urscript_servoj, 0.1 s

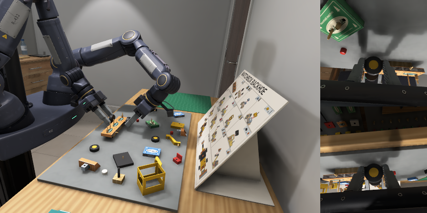R joints -73 53 -16 129 -101 35 157, 354 45 34, 70 1 -72, -1 100 0, 39. L joints 0 69 32 66 -28 97 -140, 446 45 37, -63 0 -78, 0 -100 0, 39. Torso joints 463. Base. Camera 686 -622 369, -17 92 -35, 98 21 7
servoj([-1.2744, 0.9288, -0.2740, 2.2514, -1.7713, 0.6180, 2.7423]) # right
rq_move(165) # right
servoj([0.0040, 1.1989, 0.5521, 1.1448, -0.4936, 1.6982, -2.4397]) # left
rq_move(165) # left
set_torso([0.463])
set_base([0.000, 0.000, 0.0000])

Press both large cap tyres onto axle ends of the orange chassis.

servoj([-1.2683, 0.9282, -0.2772, 2.2484, -1.7782, 0.6157, 2.7397]) # right
rq_move(255) # right
servoj([0.0058, 1.1935, 0.5534, 1.1584, -0.4918, 1.6921, -2.4356]) # left
rq_move(187) # left
set_base([0.000, 0.000, -0.0001])
